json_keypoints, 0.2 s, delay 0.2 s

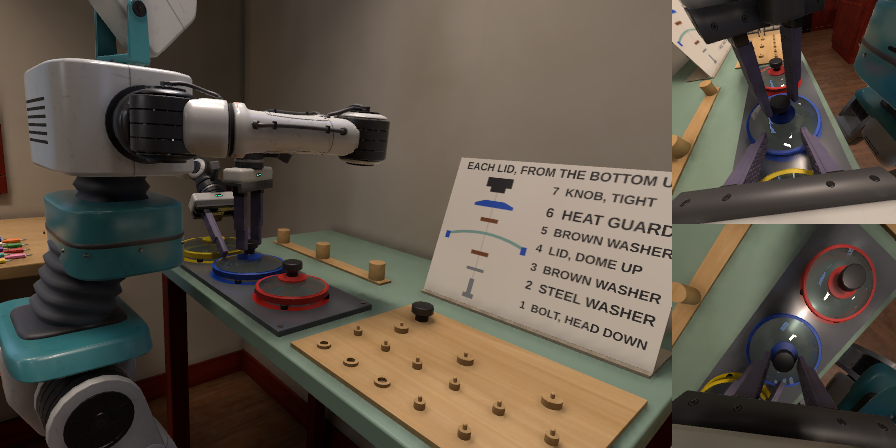R 305 -43 76, 0 0 -100, -90 -45 0, 48. L 310 17 45, -5 -77 -64, -100 6 0, 60. Base. Camera -190 -850 308, 67 71 -19, 73 -68 4
{"right": {"points": [304.2, -42.5, 195.9, 335.0, -27.8, 76.0, 274.4, -57.9, 75.8]}, "left": {"points": [315.9, 110.0, 121.4, 270.2, 20.0, 45.2, 349.7, 15.0, 45.1]}, "base": [0.0, 0.0, 0.000]}

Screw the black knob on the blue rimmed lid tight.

{"right": {"points": [305.6, -42.6, 196.0, 332.9, -21.7, 76.2, 279.5, -63.5, 75.9]}, "left": {"points": [314.9, 109.7, 117.5, 269.3, 20.5, 40.2, 349.0, 15.5, 40.3]}, "base": [-0.1, 0.0, 0.000]}
